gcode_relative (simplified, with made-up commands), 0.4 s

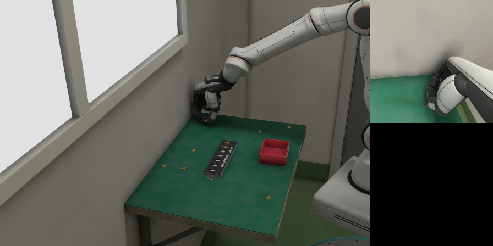R 655 125 6, 4 15 -99, 96 -28 0, 0, tips 25 53 154, 26 79 157, 9 62 96, -14 57 86, -30 57 77. Camera -288 1255 767, 60 -65 -46, -75 -66 -4

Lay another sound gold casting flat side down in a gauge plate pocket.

G91 G1 X0.1 Y-0.3 Z12.9
M100 (thumb) -0.8 -2.9 1.1
M100 (index) -1.0 2.8 1.3
M100 (middle) 0.1 1.0 -0.9
M100 (ring) -0.8 1.6 -1.7
M100 (little) -0.5 -0.3 0.1
